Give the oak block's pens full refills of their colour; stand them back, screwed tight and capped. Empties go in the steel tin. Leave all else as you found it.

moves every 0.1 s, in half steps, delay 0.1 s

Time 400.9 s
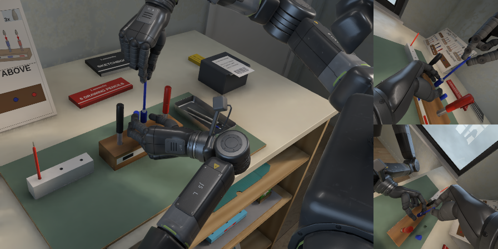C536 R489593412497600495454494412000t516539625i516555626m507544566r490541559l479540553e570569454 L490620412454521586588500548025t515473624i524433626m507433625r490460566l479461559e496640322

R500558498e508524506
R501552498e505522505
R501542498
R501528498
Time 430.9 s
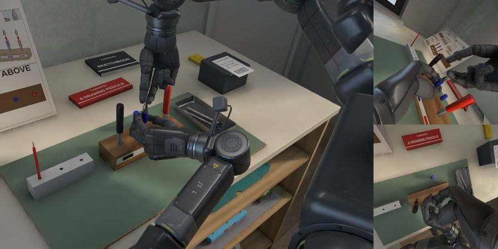C536 R490603409500576435500565576019t515530624i523565626m507563625r490540566l478539560e564548445 L490620411453521586588500548008t515465624i524443625m506442625r490457556l478458551e495638322

R504498499500386502500i500499500
R504500499500386502500e469520491
R502500500500386502500
R501498498500386500500
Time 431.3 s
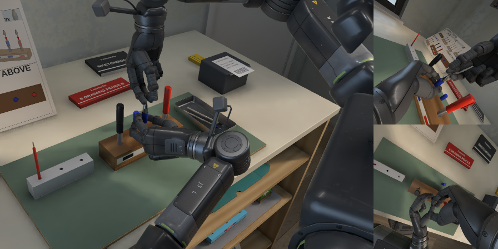C536 R492603410547576455445565553019t515530624i524564625m506563625r490540566l478539560e558552443 L490620411453521586588500548008t515465624i524443625m506442625r490457556l478458551e495638322

R502498500500386500500e467516485
R502498500500384500500
R500498502500386500500e476506487
R500498500500386500500 Lt501482493m499508496
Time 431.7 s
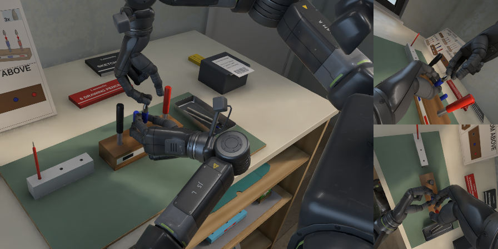C536 R493603412565576496424565504019t515530624i524563625m506563625r490540566l478539560e553554441 L490620411454521586588500548008t515465624i524443625m506442625r490457556l478458551e495638322

R500498500500386500500
R500500500500384500500e489512497
R498500500498386500500
R498498499498386500500e501508504
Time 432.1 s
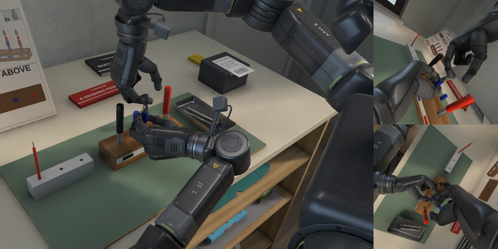C536 R492603414548576544444565448019t515530624i524563625m506563625r490540566l478539560e550556440 L490620411454521586588499548008t515465624i524443625m506442625r490457556l478458551e495638322

R498498499500386500500
R498498499500386500500
R497500497500388500500e512512514
R497498497500386500500
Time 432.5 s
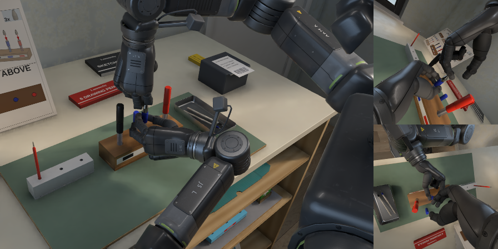C536 R490603415501577564499564423019t515530624i524563625m506563625r490540566l478539560e551559441 L490620411454521586588499548008t515465624i524443625m506442625r490457556l478458551e495638322

R499498496500384500500e519512518
R499500496500386498500
R499506494500386500500
R499514494500390500500e524520521
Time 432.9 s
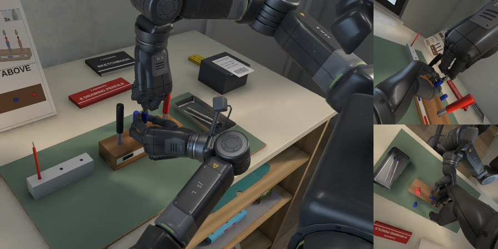C536 R487603414454577545555564446019t515530624i524563625m506563625r490540566l478539560e555561445 L490620411454521586588499548008t515465624i524443625m506442625r490457556l478458551e495638322

R501518496500426500500e516518515
R501516496500478500500e503512505 Lt500482494m500508497
R500510498500540498500e488500493
R500506500501586498500e477490483
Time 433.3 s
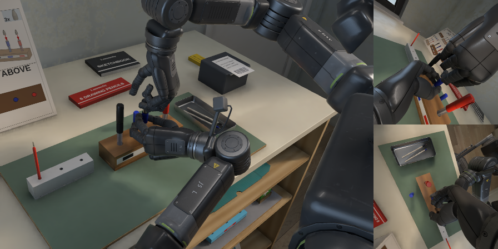C536 R487606413438576517573565479017t515530624i524562625m506561624r490540566l478539560e558565448 L490620411454521586588500548008t515465624i524443625m506442625r490457556l478458551e495638322

R500502500502610500500m501503502
R502502500502616500500i500503501m501503502
R502502501500618500500i500504501m501504502e479484481
R502502501500618500500
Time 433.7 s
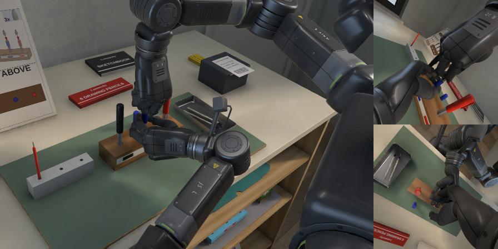C536 R488607414462577552546564438016t515530624i524561625m506561625r490540566l478539560e554563444 L490620411454521586588499548008t514466624i524443625m506442625r490457556l478458551e495638322

R504502499502618501500m501505502
R504502499502618500500i500504501
R504502499502618500500i500505501e491492490
R504502499502618500500m501505502
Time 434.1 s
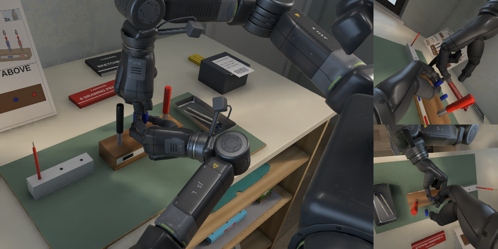C536 R490607415512577563487564424017t515530624i524562625m506562625r490540566l478539560e550560441 L490620411454521586588499548008t514465624i524443625m506441625r490457556l478458551e495638322

R503502497502618501500e501490498
R505504497502618500500
R503502497502618500500i500505501e512492505
R503502497502618500500m501505502
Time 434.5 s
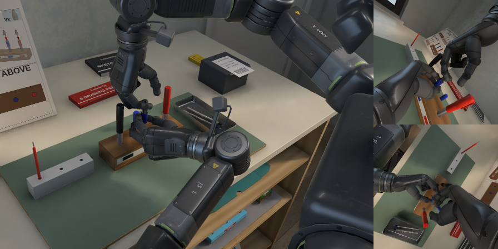C536 R492607414554577535436564457018t515530624i524562625m506563625r490540566l478539560e550558441 L490620411453521586588499548008t514465624i524443625m506441625r490457556l478458551e495638322

R501502496502618500500e519488510
R500504494500618500500
R500504494502620500500
R501504496502618500500m501505501e531488515 Le498500500
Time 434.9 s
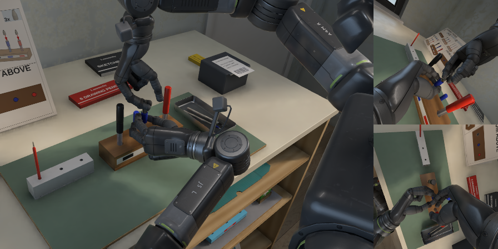C536 R493607411563577485425564516018t515530624i524563625m506563626r490540566l478539560e555556443 L490620411454521586588499548008t514465624i524443626m506441625r490457556l478458551e495638322

R499502496502618500500
R499502496500618498500
R497502497500618498500i499506501e527482508
R497502497500618498500
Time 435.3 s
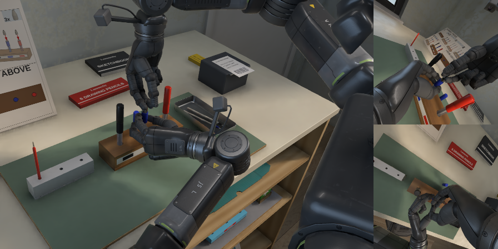C536 R492607409533577445460564565018t515530624i524563625m506564625r490540566l478539560e561554446 L490620412454521586588499548008t514465624i524443626m506441625r490457556l478458551e495638322

R497502497502618500500
R498504499502618500500e518476498
R498504499500618498500
R498504499500610498500e507470488
